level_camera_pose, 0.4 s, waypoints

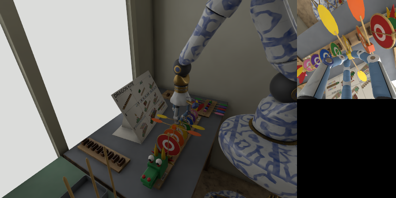R 133 434 611, 2 100 -2, -100 2 2, 8, tips 0 -5 147, 19 11 146, -7 5 147. Base. Camera 592, -2 46 89, 100 4 0
R533608403502600498400502502008t500500500i500500500m500500500 B500500500

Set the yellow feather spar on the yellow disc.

R533609403502600498400502502014t500497499i503502499m498501499
